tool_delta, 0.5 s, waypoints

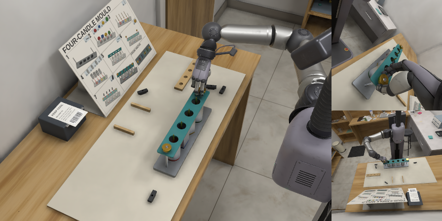R 127 944 1004, 0 100 -1, -41 -1 -91, 25, tips 12 20 105, 20 58 106, 5 58 105, -9 34 55. Base. Camera 1063, 0 72 69, 100 0 0

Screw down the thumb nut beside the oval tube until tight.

R500500501501500512482t504533486i498485494m499486493r500500495 B500500500
